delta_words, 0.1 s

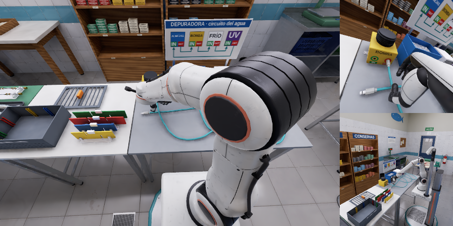R -72 619 545, -9 99 9, 44 -4 89, 16, tips 25 40 154, 24 93 156, 9 62 105, -14 57 94, -30 56 84. Base. Head -2 52. Camera 688, 0 79 62, 100 0 0

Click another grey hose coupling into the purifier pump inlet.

R left 18 up 4 near 1 tipnear 2 ccw 12 tipright 2 open 1t500500500i500500501m500500500r500500500l500501499 B500500500 E500500
